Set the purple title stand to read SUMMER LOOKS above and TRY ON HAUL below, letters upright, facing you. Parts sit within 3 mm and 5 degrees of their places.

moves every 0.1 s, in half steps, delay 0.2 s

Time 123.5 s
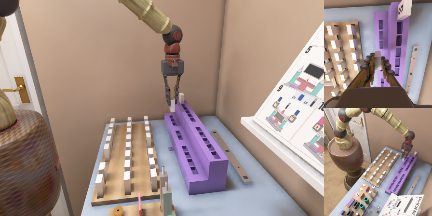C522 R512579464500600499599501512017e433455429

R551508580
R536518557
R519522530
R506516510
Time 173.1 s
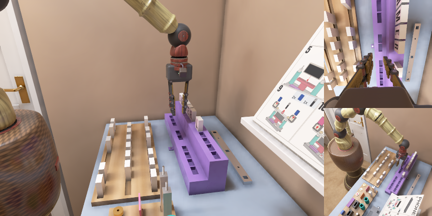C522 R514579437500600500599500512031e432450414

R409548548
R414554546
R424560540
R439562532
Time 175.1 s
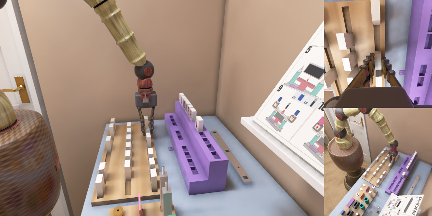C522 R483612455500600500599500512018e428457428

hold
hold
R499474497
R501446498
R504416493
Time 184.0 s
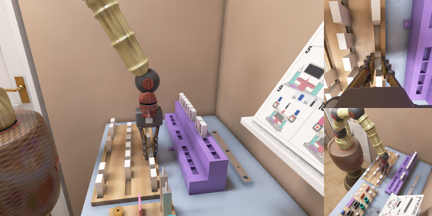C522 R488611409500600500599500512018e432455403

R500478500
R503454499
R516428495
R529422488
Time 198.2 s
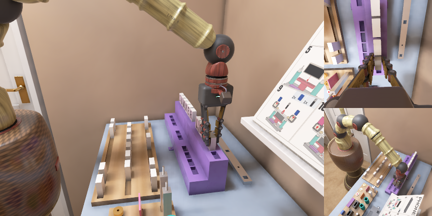C522 R540586392500600500599500512026e449465393

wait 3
R498476499
R497454501
R494438499
R481450497500500500506
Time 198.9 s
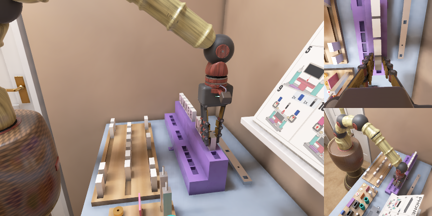C522 R540586392500600500599500512025e448465393

R454478488
R427506481
R407530475
R404538474
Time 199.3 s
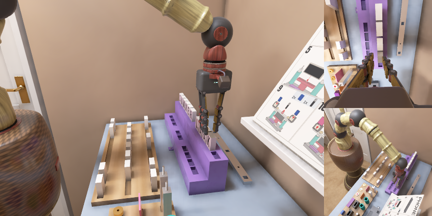C522 R538576392501600500599499512025e443457393

R400548472
R402552473
R404554474
R405556474
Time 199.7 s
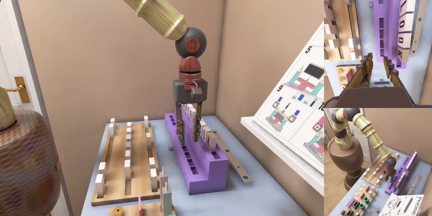C522 R520581387501600500599499512031e434450390

R412558475
R422558481
R446550486499500502500
R471538492
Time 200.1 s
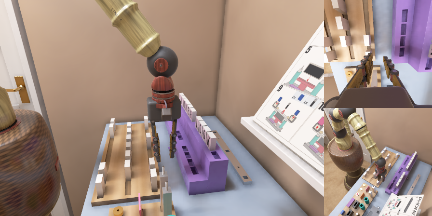C522 R499594381501600500599499512031e428448388

R488522496
hold
hold
hold
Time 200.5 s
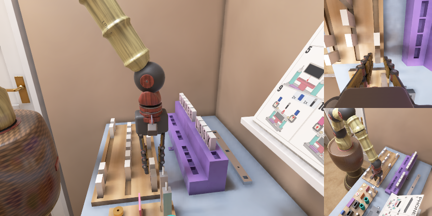C522 R492602379500600500599500512031e429450386

hold
R498520499
R498538499
R496548498
R498540499500500500481
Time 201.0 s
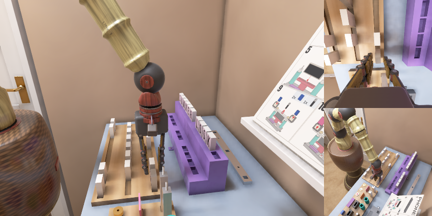C522 R492602379500600500599500512031e429450386

R497528501
R497516501
hold
hold
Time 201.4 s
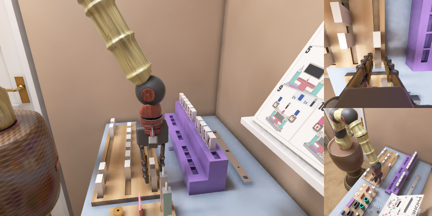C522 R492611379500600500599501512031e434455386

hold
hold
hold
hold
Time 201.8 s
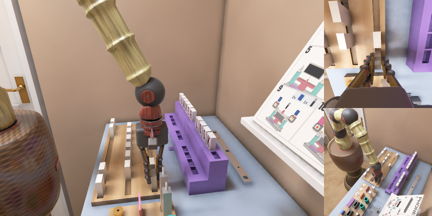C522 R492612379500600500599500512018e434456386

hold
R500474500
R504446500
R523418498
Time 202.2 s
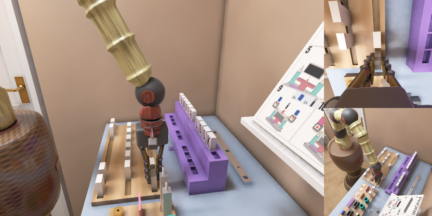C522 R492611379500600500599500512017e434456386

R542412497
R568412494
R585422491
R597432491
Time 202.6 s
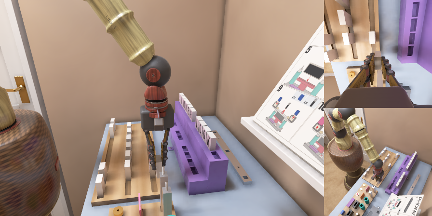C522 R496598378500600500599500512017e429449386

R602440493
R606448498500500500500
R608458503
R605480515
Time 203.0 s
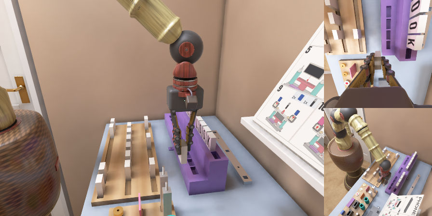C522 R517582377499600500599501512017e433450386

R594498523
R566518524
R538522517
R513518509
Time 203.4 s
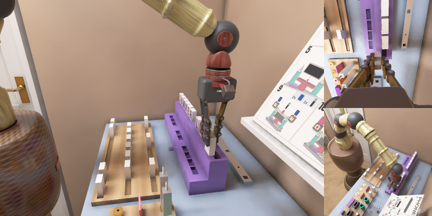C522 R538578379498600500599502512017e445460387

R503506504
R497502501500500500500
R497502501
hold
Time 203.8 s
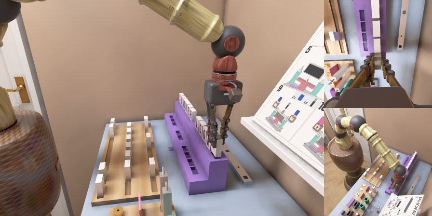C522 R541581381499600500599501512017e449464388

hold
R497502501
R497506501501500498500
R497510501
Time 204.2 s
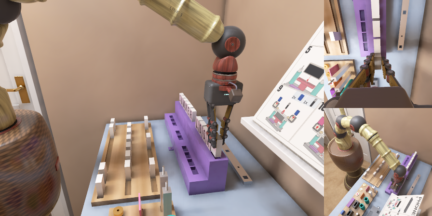C522 R541581381499600500599501512017e449465388

R496512498
R496514498
R497516501
R497516501
